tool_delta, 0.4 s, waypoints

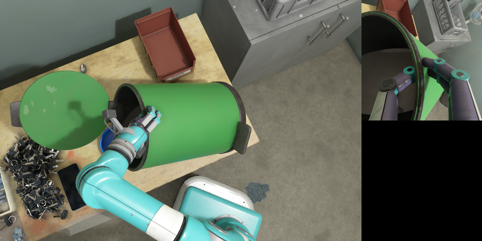R -82 665 154, 35 55 76, 78 -62 10, 0, tips 0 -4 121, 10 6 119, -10 12 123. Camera 1041, 0 98 20, 100 0 0

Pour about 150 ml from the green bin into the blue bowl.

R501492505498499500500t500521486i500492496m500474488
